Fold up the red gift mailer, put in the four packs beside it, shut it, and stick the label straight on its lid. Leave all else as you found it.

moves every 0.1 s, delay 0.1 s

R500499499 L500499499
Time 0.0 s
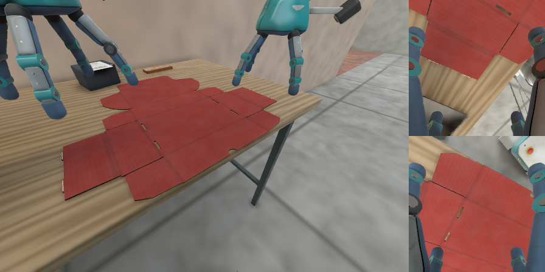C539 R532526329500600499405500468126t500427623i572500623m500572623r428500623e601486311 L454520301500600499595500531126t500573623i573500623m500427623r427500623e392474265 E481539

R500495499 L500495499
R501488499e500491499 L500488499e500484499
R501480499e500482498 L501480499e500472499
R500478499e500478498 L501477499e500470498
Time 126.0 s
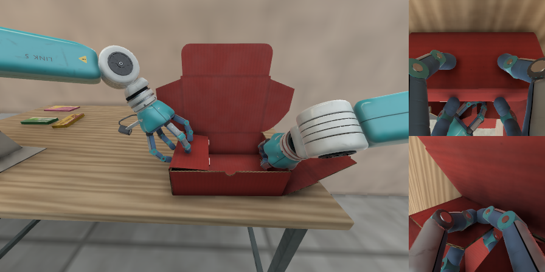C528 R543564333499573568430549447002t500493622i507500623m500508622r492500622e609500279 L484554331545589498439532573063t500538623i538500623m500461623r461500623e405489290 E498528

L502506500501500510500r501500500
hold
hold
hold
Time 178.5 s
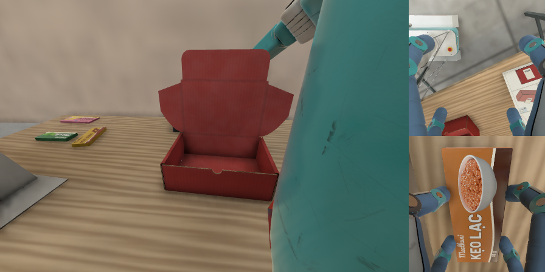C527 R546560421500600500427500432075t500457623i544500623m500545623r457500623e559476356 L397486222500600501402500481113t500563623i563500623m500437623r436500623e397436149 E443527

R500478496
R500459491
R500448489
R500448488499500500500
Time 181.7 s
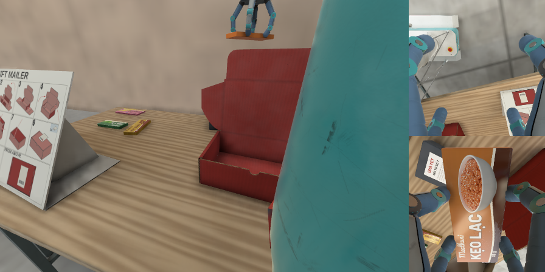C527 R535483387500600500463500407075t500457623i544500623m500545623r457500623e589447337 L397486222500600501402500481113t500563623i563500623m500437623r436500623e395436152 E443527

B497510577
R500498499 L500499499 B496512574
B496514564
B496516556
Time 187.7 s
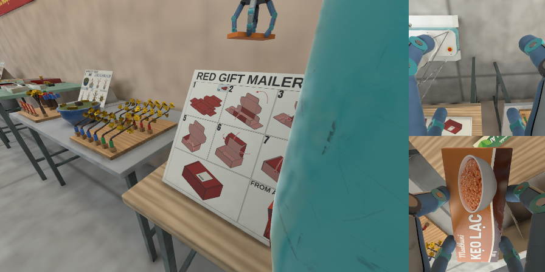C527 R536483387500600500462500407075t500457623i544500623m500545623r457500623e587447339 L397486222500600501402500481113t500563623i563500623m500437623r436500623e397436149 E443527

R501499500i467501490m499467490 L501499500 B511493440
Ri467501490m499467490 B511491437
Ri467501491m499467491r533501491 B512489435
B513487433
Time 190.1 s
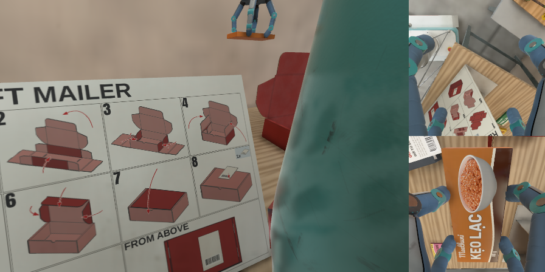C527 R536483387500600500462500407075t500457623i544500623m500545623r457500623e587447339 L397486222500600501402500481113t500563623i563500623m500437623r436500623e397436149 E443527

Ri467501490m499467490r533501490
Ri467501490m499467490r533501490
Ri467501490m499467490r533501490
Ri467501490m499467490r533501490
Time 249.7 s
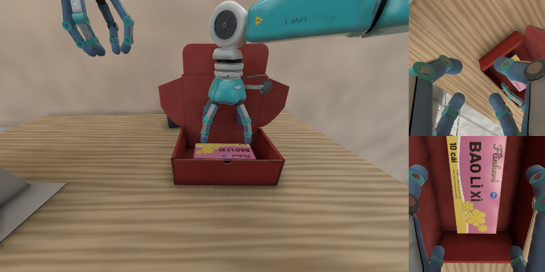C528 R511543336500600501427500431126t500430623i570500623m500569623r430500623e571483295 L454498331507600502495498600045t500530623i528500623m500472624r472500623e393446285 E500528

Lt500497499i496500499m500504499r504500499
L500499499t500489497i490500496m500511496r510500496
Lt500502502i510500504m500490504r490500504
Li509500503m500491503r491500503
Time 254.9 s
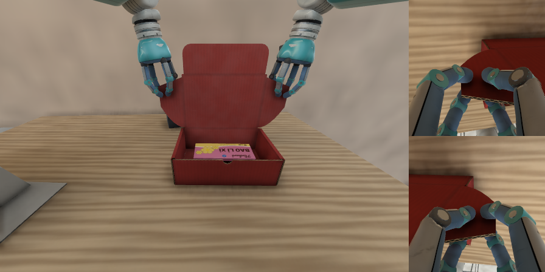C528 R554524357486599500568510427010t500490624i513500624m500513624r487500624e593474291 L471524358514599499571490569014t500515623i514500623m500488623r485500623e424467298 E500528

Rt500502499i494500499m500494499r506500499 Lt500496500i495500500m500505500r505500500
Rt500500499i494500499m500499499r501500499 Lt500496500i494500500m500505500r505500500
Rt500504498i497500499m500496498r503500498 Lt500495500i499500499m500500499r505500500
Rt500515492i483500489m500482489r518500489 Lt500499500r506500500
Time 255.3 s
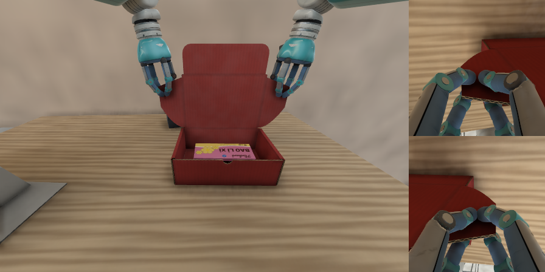C528 R554524357486599500568510427006t500491624i509500624m500511624r489500624e593474291 L471524358514599500571490569006t500511623i510500625m500491624r490500624e424467298 E500528

R500499498500501500500t500524484i471500477m500469477r531500477 L500499498500499500500t500495497i489500494m500511494r509500495
R499498495500508500500t500529477i464500465m500462465r538500466 L501499495500492500500t500485490i474500483m500527483r523500483
R499498492500515500500i465500467m500464466r536500467 L501499492500485500500t500476482i463500470m500536470r533500469
R499497491500518500500m500465467 L501498490500482499500t500475480i463500466m500536466r535500466
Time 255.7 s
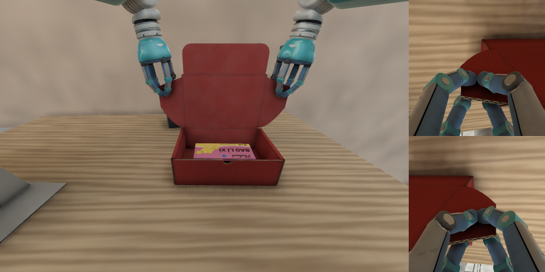C528 R553524355486599502559510420000t500494623i507500623m500508623r492500623e595474290 L471524357514599501563490577001t500508622i508500623m500494623r493500623e421467297 E500528

R498497490500519500500 L502498490500481499500t500477482m500536466r534500467
R497498491500519500500 L503498491500481500500i464500467
R496498491500519500500 L504497491500481500500
R496498491500519500500 L504497491500481499500
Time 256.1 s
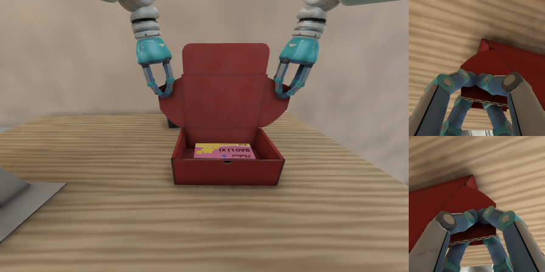C528 R553524352487599505538510408000t500494623i507500623m500508623r492500623e599474288 L472524353513599504543491590000t500507621i508500623m500494623r493500623e417465297 E500528

R495497491500519500500 L505498491500481499500
R494498491500519500500 L505498492500480500500e499491499
R494498492500519501500 L506498492500480500500e500491499
R493498492500519501500 L507497492500481500500
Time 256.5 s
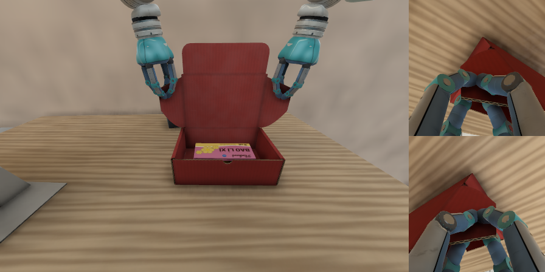C528 R551524348489599509507510401000t500494623i507500623m500508623r492500623e602473287 L474524350511599508512491599000t500508621i508500623m500494623r493500623e415462296 E500528

R492498493500519500500 L507498493500481499500
R492498493500519500500 L507498493501481499500
R492498494500519500500 L508498493501481500500
R491497494500519500500 L509497494500481500500r534499466
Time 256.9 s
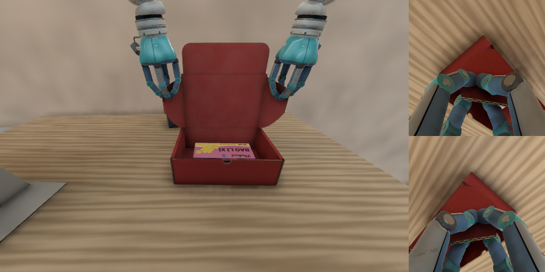C528 R548524346492599511482510402000t500494623i507500623m500508623r492500623e602473287 L476524347509599511487490599000t500508621i508500623m500494623r493500623e416460296 E500528

R491498495500519500500 L509498495500481500500
R490498495500519500500 L509498496500481499500
R490498496500519500500 L509498496500481499500
R490497496500518500500i465499467r535499469 L509497496501481500500
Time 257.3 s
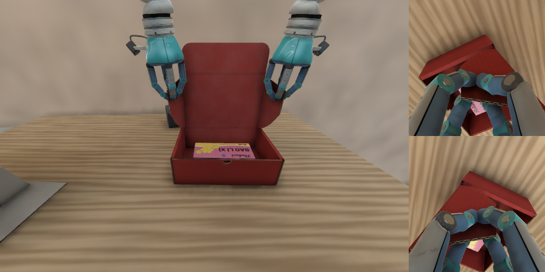C528 R545524345496599513455510411000t500494623i507500623m500508623r492500623e600473288 L479524346505599512460491591001t500508621i508500623m500494623r493500623e419459296 E500528

R490497497500518500500 L510497497501481500500
R490498497500519500500 L510498498500481500500
R490498498500518500500 L509498498500482500500
R493498498500511500500 L506498498500489500500
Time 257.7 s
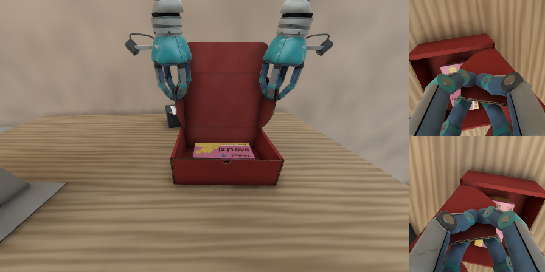C528 R541524344499599514432510427000t500494623i507500623m500508623r492500623e596473290 L483524345501599514436490576001t500508621i508500623m500494623r493500622e424458296 E500528

hold
Li464499468m501535467r534499466
hold
R499499498501499500500 L501499498502500500500
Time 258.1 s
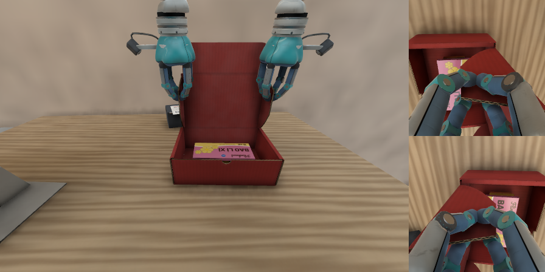C528 R540524344500599514427510432000t500494623i507500623m500508623r492500623e596473290 L484524345500599513431491571001t500508621i508500623m500494623r493500622e425458296 E500528

R498503490507501500500 L501503491508498500500i464499468m501535467r534499466
R497507482514503500500 L502507483515496500500i464499468m501535467r534499466
R497509478517503500500 L502509479518497500500i464499468m501535467r534499466
R497511479518502500500 L501511480518498500500i464499468m501535467r534499466
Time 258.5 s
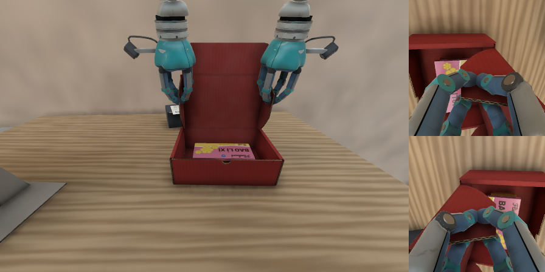C528 R540526340501596527425519437000t500494623i507500623m500508623r492500623e602475287 L484526340500596528428480567001t500508621i508500623m500494623r493500622e420454296 E500528

R498513482518501499500i465499466m500465468r535499468 L500513481518499500500i464499468m501535467r534499466
R499514483518500499500 L500514483518500500500i464498468m501535467r534499466
R499516484518499499500 L500515484518500500500i464498468m501535467r534499466
R499518485517499499500i465499466r535499468 L500518485518500500500i464498468m501535467r534498466
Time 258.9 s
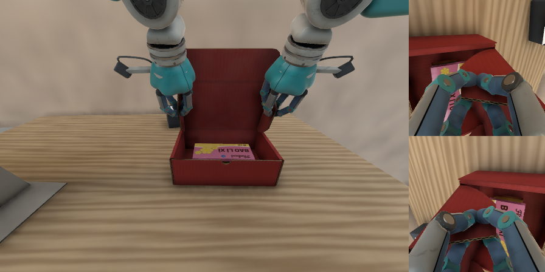C528 R539531333502585552424536445000t500494623i507500623m500508623r492500623e608480284 L484532334501585552427465559001t500508621i508500623m500494623r494500622e420454296 E500528

R500526483514500499500i465499466r534499468 L500526484516500500500i464498468m501535467r534498466e506530505
R499533483511500500500i465499466r534499468e501527494 L500532484513500501500i464498468m501535467r534498466e502545505
R500524488506499500500i465499466r534499469 L500523489507500501500i464498468m501535467r534498466e501535503
R500510496i465499466r535499469 Li464498467m501536467r534498466e500513501
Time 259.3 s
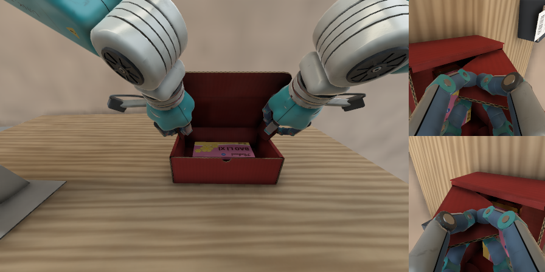C528 R539541327502573568424545454000t500494623i507500623m500508623r492500623e609488281 L484542327502572569427454550001t500507621i508500623m500494623r494500622e420468297 E500528

R500505498499500499500i465499466r534499469 Lt501478483i464498466m501536466r534498465
Ri465499466r534499469 Lt501478483i464498466m501536466r534498465
Ri465499466r535499469 Lt501478483i464498466m501536466r534498465
Ri465499466r534499469 Lt501478483i464498466m501536466r534498465
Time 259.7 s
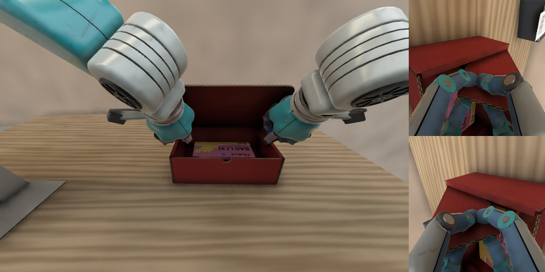C528 R539541326502572570424546454000t500494623i507500623m500508623r492500623e609489281 L484542327502571570427453549001t500507621i508500623m500494623r494500622e420467297 E500528

Rt500519487i474499480m500474481r525499482 Lt501478483i464498467m501536466r534498465
Rt500505498i493500497m500493497r507500497 Lt501478483i464498467m501536466r534498465
Rt500499500i501500500m500501500r499500500 Lt501478483i464498467m501536466r534498465
Rt500498500i502500500m500502500r498500500 Lt501478483i464498466m501536466r534498465
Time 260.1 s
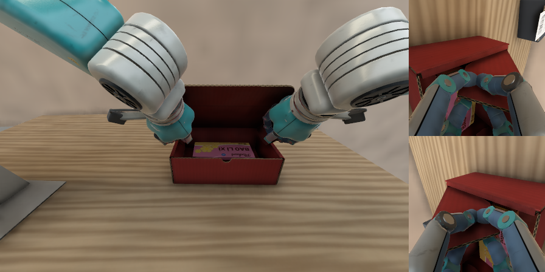C528 R539541326502572569424546454002t500493624i508500623m500509624r492500623e609489281 L484542327502571570427453549001t500507621i508500623m500494623r494500622e420467297 E500528

Rt500497499i503500499m500503499r497500499 Li464498466m501536466r534498465
Rt500495499i505500499m500505499r495500499 Li464498466m502536466r534498465
R500500500t500485499i515500500m500515500r485500500 Lt501478484i464498467m502536466r534498465
Rt500484499i516500500m500513500r487500501 L500500500t501478484i464498467m502536466r534498465
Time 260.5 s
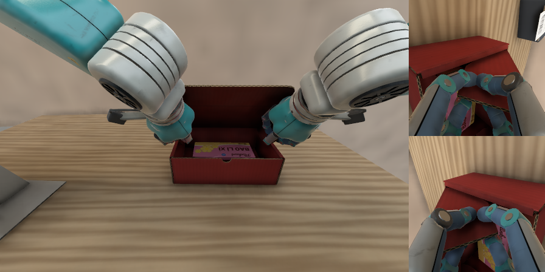C528 R539542326502573568424546454011t500488623i512500623m500512623r488500622e609489281 L484541327502571570427453549001t500508621i508500623m500494623r494500622e420467297 E500528

Rt500489499i515500499m500509500r492500500 Li464498467m502536466r534498465
Rt500498500m500503500r498500500 Lt501479484i464498467m502536466r534498465
Ri500500501 Lt501479484i464498467m502536466r534498465
Ri496500501 Lt501479484i464498467m502536466r534498465
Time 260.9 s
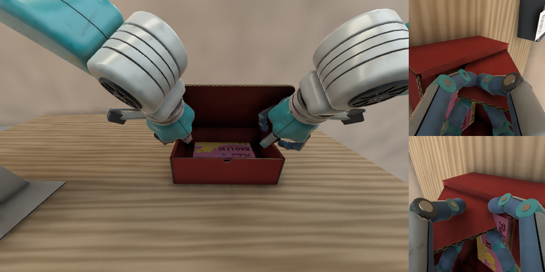C528 R539542326502573568424546453034t500476623i527500622m500523623r478500623e608489282 L484541327502571570427453549001t500508621i508500623m500494623r493500622e420467297 E500528

R500499499t500502500 Lt501479484i464498467m502536466r534498465
R500500496t500501500 Lt501479484i464498467m502536466r534498465
R499501493 Lt501479484i464498467m502536466r534498465
R499501492 Lt501479484i464498467m502536466r534498465
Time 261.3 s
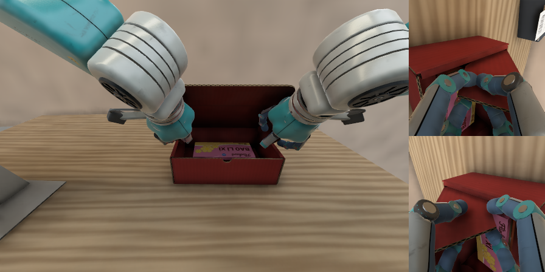C528 R539542325503573568424546453032t500478623i523500623m500523623r478500623e608489281 L484541327502571570427453549001t500508621i508500623m500494623r493500622e420467297 E500528

R499498489 Lt501479484i464497467m502536466r534498465
R499491483 Lt501479484i464497467m502536466r534498465
R500485477 Lt501479484i464497466m502536465r534498465
R500482474 Lt501479484i464497466m502536465r534498465
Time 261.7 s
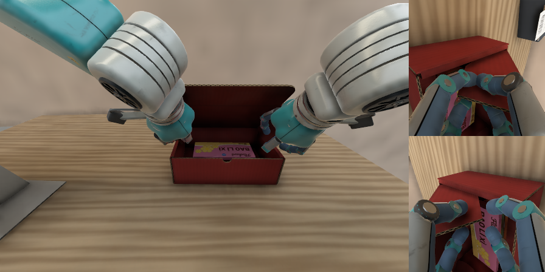C528 R538540319502573568424546453032t500478623i523500623m500523623r478500623e609490281 L484541327502571570427453549001t500508621i508500623m500494623r493500622e420467297 E500528

R506483476e504491499 Lt501479484i464497466m502536465r534498465
R526489485e524486486 Lt501479484i464497466m502536465r534497465
R544494494e542482471 Lt501479484i464497466m502536465r534497465
R552497501e547479462 Lt501479485i464497467m502536466r534497465
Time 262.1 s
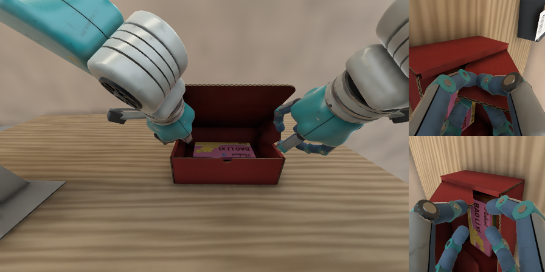C528 R545535311503573568424546454032t500478623i523500623m500523623r478500623e619484275 L484541327502571570427453550000t500507621i508500623m500494623r493500622e421467297 E500528

R547494505498500500500e540474463 Li464497466m502536465r534497465
R529486503491500500500 Li464497466m502536465r534497465
R512476500485499500500 Li464497466m502536465r534497465
R503470498482498500500 Li464497466m502536465r534497465
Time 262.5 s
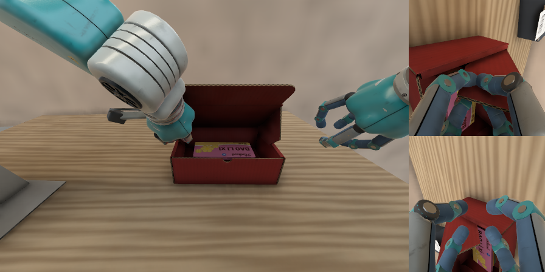C528 R561531312502579562424542450032t500478623i523500623m500523623r478500623e630472264 L484541327502571570427453549001t500508621i508500623m500494623r493500622e420467297 E500528

R500468497482499500500 Lt501479485i464497466m502536466r534497465
R499468496482499500500 Lt501480485i464497466m502536466r534497465
R499468495481499500500 Lt501480485i464497466m502536465r534497465
R499468496481498500500 Lt501480485i464497466m502536465r534497465
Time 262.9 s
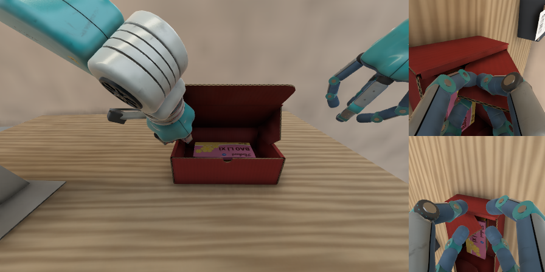C528 R562518311501592539426527439032t500478623i523500623m500523623r478500623e628461265 L484541327502571570427453550001t500508621i508500623m500494623r493500622e421467297 E500528

R498469496481498500500 Lt501480485i464497466m502536465r534497465
R496472496481499500500 Lt501480485i464497466m502536465r534497465
R489475496484499500500e485488514 Lt501480485i464497466m502536465r534497465
R471483498491499500500e475491523 Lt501480485i464497466m502536465r534497465
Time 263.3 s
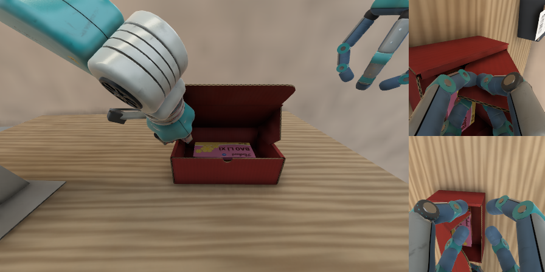C528 R560506309500599512427509432032t500478623i523500623m500523623r478500623e623455269 L484541327502571570427453550001t500508621i508500623m500494623r493500622e421467297 E500528

R456490499e466496530 Lt501480485i464497466m502536465r534497465
R448495500499500500500e461497531 Lt501480485i464497466m502536465r534497465
R448496500 Lt501480485i464497466m502536465r534497465
R448498500 Lt501480485i464497466m502536465r534497465
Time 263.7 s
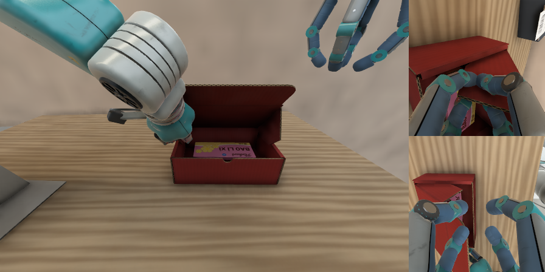C528 R542502309500600507428505431032t500478623i523500623m500523623r478500623e607453282 L484541327502571570427453550001t500508621i508500623m500494623r493500622e421467297 E500528

R448498500 Lt501480485i464497466m502536465r534497465
R447498500 Lt501480486i464497466m502536465r534497465
R454497500 Lt501480486i464497466m502536465r534497465
R474498499 Lt501480486i464497466m502536465r534497465
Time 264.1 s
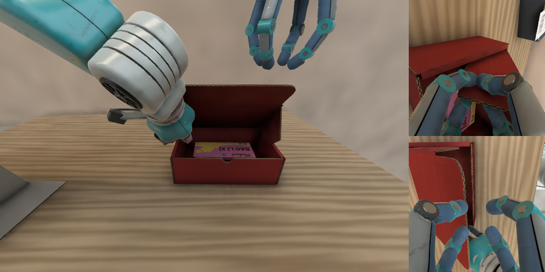C528 R519502309501600507427505431032t500478623i523500623m500523623r478500623e588452291 L484541327502571570427453550001t500508621i508500623m500494623r493500622e421467297 E500528

R493499499 Lt501480486i464497466m502536465r534497465
Lt501480486i464497466m502536465r534497465
Lt501480486i464497466m502536465r534497465
Lt501480486i464497466m502536465r534497465
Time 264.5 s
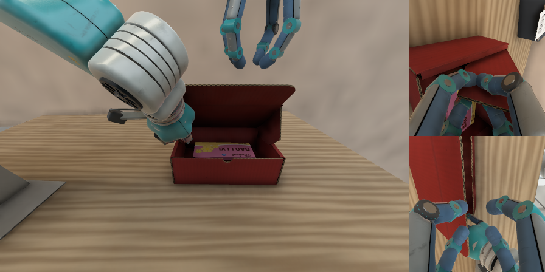C528 R515502309500600507427505431032t500478623i523500623m500523623r478500623e586452291 L484541327502571570427453550001t500508621i508500623m500494623r493500622e421467297 E500528

Lt501480486i464497466m502536465r534497465
Lt501480486i464497466m502536465r534497465
Lt501480486i464497466m502536465r534497465
R501498500 Lt501481486i464497466m502536465r534497465
Lt501481486i464497466m502536465r534497465
Lt501481486i464497466m502536465r534497465
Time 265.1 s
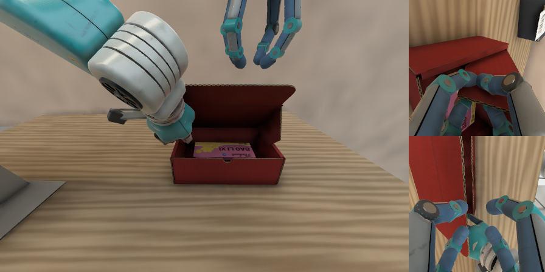C528 R515502309500600507427505431032t500478623i523500623m500523623r478500623e586452291 L484541327502571570427453550001t500508621i508500623m500494623r493500622e421467297 E500528

R500499499t500498500i501500500m500501500r498500500 Lt501481486i464497466m502536465r534497465
Rt500490500i510500500m500510500r490500500 Lt501481486i464497466m502536465r534497465
Rt500482500i518500500m500518500r482500500 Lt501481486i464496466m502536465r534497465
Rt500476500i525500500m500525500r475500500 Lt501481487i464496466m502536465r534497465
Rt500474500i528500500m500528500r472500500 Lt501481487i464496466m502536465r534497465
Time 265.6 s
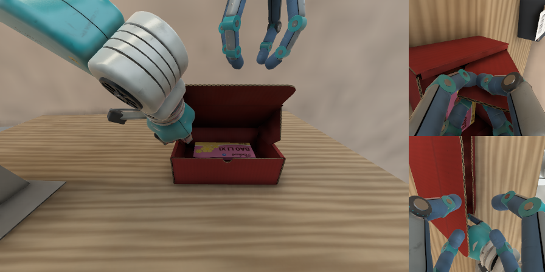C528 R515502309500600507427505431063t500461623i537500623m500537623r463500623e586452291 L484541327502571570427453550001t500508621i508500623m500494623r493500622e421467297 E500528

Rt500472500i529500500m500529500r471500500 Lt501481487i464496466m502536465r534497465
Rt500474500i527500500m500527500r473500500 Lt501481487i464496466m502536465r534497465
Ri518500499m500518499 Lt501481487i464496466m502536465r534497465
hold
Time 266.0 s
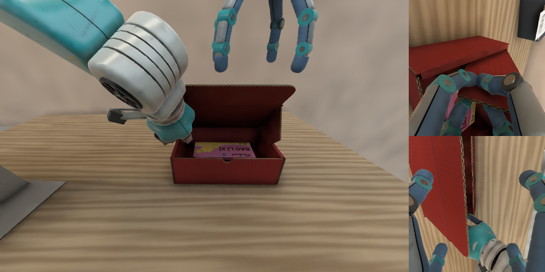C528 R515502309500600507427505431126t500428623i571500623m500571623r429500623e586452291 L484541327502571570427453550001t500508621i508500623m500494623r493500622e421467297 E500528

Lm500535465r533500465
R500501499 Lt500485491i470500477m500529476r528500476
R500511495 Lt500495497i488499493m501512493r511499493
R500521490 Lt500501500i501500500m500499500r499500500e496507500
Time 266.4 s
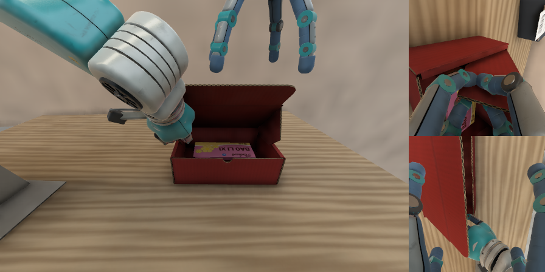C528 R515504309500600507427505431126t500427623i572500623m500572623r428500623e586453291 L484542327502571570427453550001t500508622i508500623m500493623r493500622e421467297 E500528

R501526488 Lt500502500i502500500m500498500r498500500e494510500
R500525489 L499500500t500503500i503500500m500497500r497500500e495512499
R500515493 L499500498t500504500i504500500m500496500r496500500e498506500
L500501495t500514500i514500499m500485499r486500500e501505500
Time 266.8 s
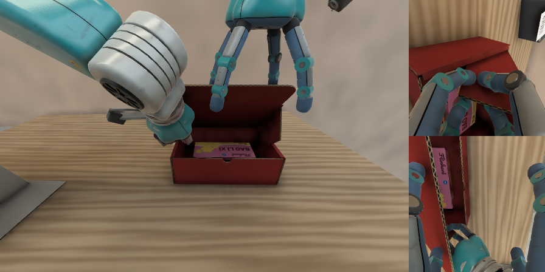C528 R515514305500600507427505431126t500426623i572500623m500572623r428500623e587458292 L484542326501572570427453550008t500512622i512500624m500490623r490500623e419471297 E500528

Rt500501500 L499502492t500522500i521500498m500480499r481500500e497507500
L500498492t500515501i521500498m500484500r485500501e497510499
L499494484t500505501i512500500e495510499
L500485478i502500501m500497501
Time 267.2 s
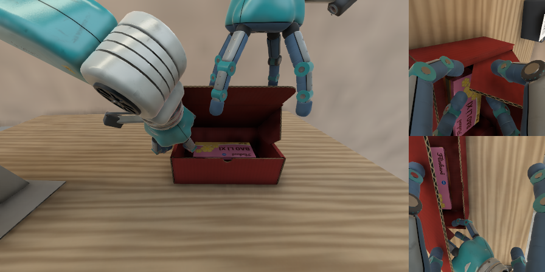C528 R515514305500600507427505431126t500427623i572500623m500572623r427500623e587458292 L484541322501572569427453550043t500530623i532500622m500473623r473500623e418474297 E500528

L500482474i497500501
L496483475i496500501r499500500
L477487483i497500500
R500499499 L455493493e451500489
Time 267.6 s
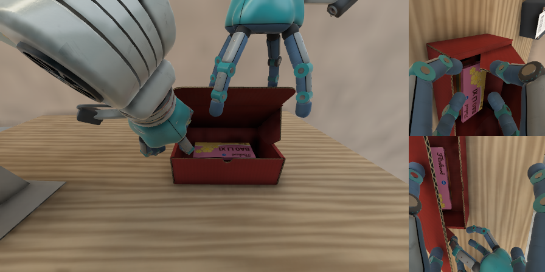C528 R515514304500600507428505431126t500427623i572500623m500572623r427500623e587458292 L480535313501572570427453550042t500528623i529500623m500472623r472500624e414472296 E500528

L444499503e439503481
L448502508e444499478
L469501506e467496485
Le489498495
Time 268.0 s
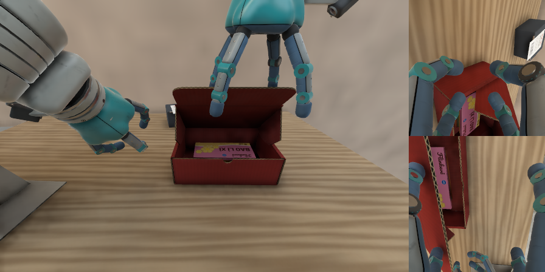C528 R515514304500600507428505431126t500427623i572500623m500572623r427500623e587458292 L460535315501572570427453550042t500528623i528500623m500472623r472500624e392472289 E500528

hold
hold
R501509491 L499495519492501501500
R503519483500499500500 L499490539484501501500
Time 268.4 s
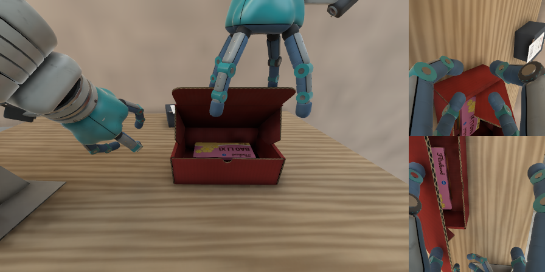C528 R516515303500600507428505431126t500427623i572500623m500572623r427500623e588459292 L460535318501575566428455552042t500528623i528500623m500472623r472500624e392470289 E500528

R503524480 L500486548481501500500e501475499
R501525481 L501486547481502500500e509481503
R500526483t500501501 L501486547481502500500e517487507
R500527484 L502488545481501500500
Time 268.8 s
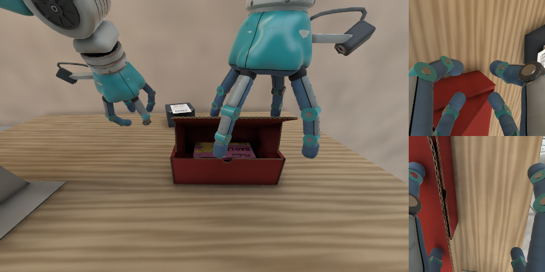C528 R516526296500600507428505431126t500427623i572500623m500572623r427500623e588465293 L460531339501591542429471564042t500528623i528500623m500472623r472500624e395461290 E500528

R501528486 L512489540484501500500
R501528487t500502500 L523491534488501500500
R500529488t500502500 L537494524494501500500
R500527489500500500500 L548497516
